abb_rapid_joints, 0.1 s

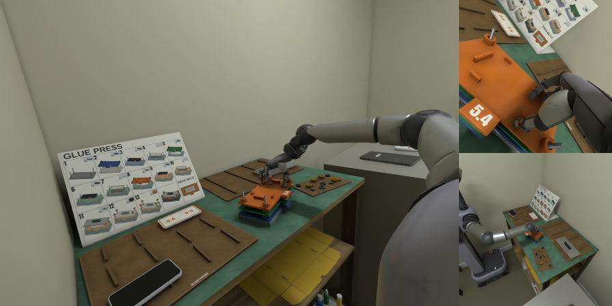R joints 123 72 50 82 -54 -50 -24, 541 -336 73, -4 19 -98, 92 38 4, 52, tips 13 5 105, 17 51 103, 4 87 106, -10 67 103. Torso joints 628. Base. Camera 85 196 366, 77 -59 -24, -62 -78 -10
MoveAbsJ [123.5,71.9,50.3,81.7,-53.9,-50.4,-23.7], vmax, fine, tool0;
g_MoveTo 51.9;
Set_thumb [12.7,4.5,104.8];
Set_index [17.0,50.6,102.6];
Set_middle [4.0,87.4,105.6];
Set_ring [-10.5,67.1,102.5];
Set_torso [627.7];
Set_base [0.0,0.0,0.0];

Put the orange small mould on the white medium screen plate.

MoveAbsJ [123.3,72.1,50.3,81.8,-53.6,-50.1,-24.1], vmax, fine, tool0;
g_MoveTo 53.7;
Set_thumb [12.7,3.0,104.8];
Set_index [17.0,52.6,102.6];
Set_middle [4.0,89.5,105.1];
Set_ring [-10.5,69.6,102.5];
